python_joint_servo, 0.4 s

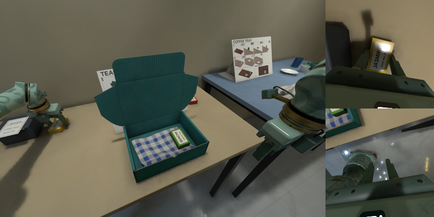R joints 127 69 -98 133 -113 112 8, 393 -272 175, 5 2 -100, 34 -94 0, 34. L joints 94 45 -88 35 -116 84 -21, 657 531 23, 20 5 -98, 22 -97 -1, 54. Torso joints 226. Base. Head 0 38. Camera 202 0 472, 79 0 -61, 0 -100 0
right.servo_j([2.209, 1.201, -1.719, 2.324, -1.981, 1.951, 0.133])
right.gripper.move(0.034)
left.servo_j([1.640, 0.785, -1.533, 0.613, -2.016, 1.460, -0.366])
left.gripper.move(0.054)
torso.move(0.226)
base.move(0.000, 0.000, 0.000)
head.move(-0.001, 0.660)

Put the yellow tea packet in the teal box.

left.servo_j([1.726, 0.915, -1.570, 0.913, -2.083, 1.549, -0.223])
left.gripper.move(0.053)
